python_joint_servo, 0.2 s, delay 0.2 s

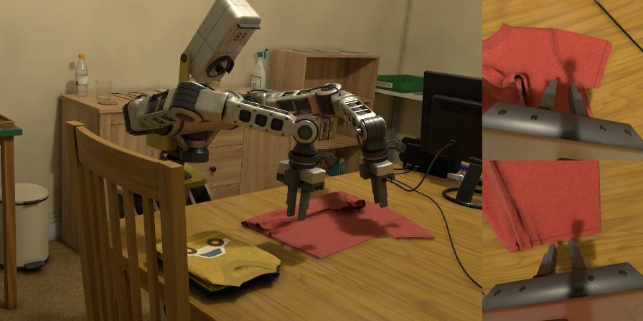R joints 111 13 -121 56 -58 82 -56, 570 -117 831, -1 0 -100, 100 2 -1, 24. L joints 106 16 -116 55 -80 83 -86, 609 191 821, 14 22 -97, 85 -52 0, 24. Torso joints 225. Base. Camera 1417 -1162 1302, -69 68 -25, 69 72 8
right.servo_j([1.931, 0.220, -2.105, 0.979, -1.017, 1.428, -0.975])
right.gripper.move(0.024)
left.servo_j([1.854, 0.285, -2.020, 0.960, -1.398, 1.452, -1.501])
left.gripper.move(0.024)
torso.move(0.225)
base.move(0.000, 0.000, 0.000)

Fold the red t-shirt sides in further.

right.servo_j([1.919, 0.203, -2.102, 0.936, -1.018, 1.437, -0.995])
left.servo_j([1.855, 0.263, -2.026, 0.922, -1.412, 1.458, -1.514])
